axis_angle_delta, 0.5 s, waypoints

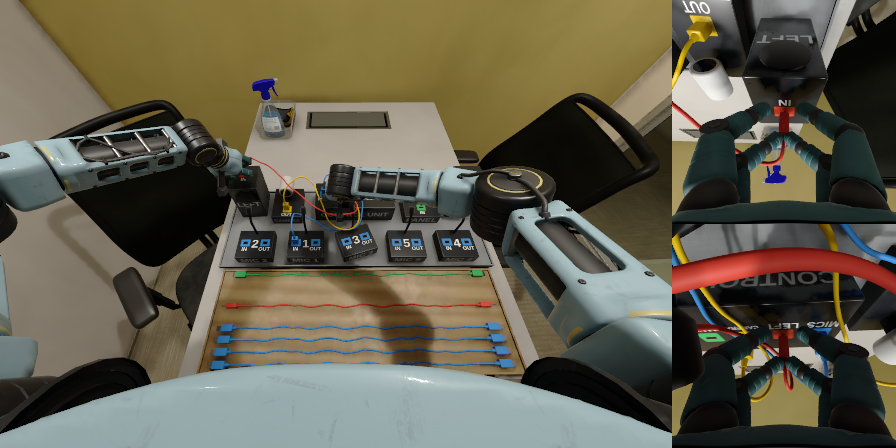R 605 -12 112, 56 2 -83, 1 100 3, 26, tips 19 -21 131, 19 21 131, -19 9 129, -19 -8 128. L 621 282 188, 51 1 -86, -4 100 -1, 26, tips 19 21 131, 19 -21 131, -19 -9 129, -19 8 130. Base. Head 0 57. Camera 116 0 686, 54 0 -84, 0 -100 0

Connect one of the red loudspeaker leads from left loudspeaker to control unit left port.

right position: 0.0 -0.2 -1.3; rotation: -0.06 1.00 0.01 0.6; index: 0.0 0.0 0.0; middle: 0.0 -2.3 -1.3; ring: 0.0 2.2 -1.3
left position: 0.0 0.1 -1.4; rotation: 0.02 1.00 0.00 0.9; gripper: 2.6; thumb: 0.0 0.0 0.0; index: 0.0 0.0 0.0; middle: 0.0 2.4 -1.3; ring: 0.0 -2.4 -1.4
base: 0.0 0.0 0.0
